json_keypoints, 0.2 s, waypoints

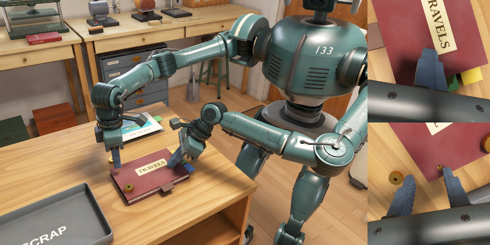R 598 -296 68, -1 0 -100, 54 84 -1, 40. L 482 -183 41, 42 -39 -82, -69 -72 0, 0. Base. Camera 955 269 617, -63 -54 -55, -66 75 1
{"right": {"points": [598.6, -295.2, 188.0, 581.4, -320.9, 68.2, 614.2, -270.4, 67.8]}, "left": {"points": [431.9, -135.4, 139.6, 474.8, -189.8, 41.1, 488.6, -175.3, 41.2]}, "base": [0.0, 0.0, 0.000]}

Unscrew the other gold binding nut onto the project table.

{"right": {"points": [610.9, -262.5, 187.0, 583.7, -277.7, 67.3, 636.9, -249.4, 66.8]}, "left": {"points": [432.4, -135.9, 136.1, 474.7, -189.9, 37.2, 488.6, -175.4, 37.2]}, "base": [-0.1, 0.2, 0.000]}
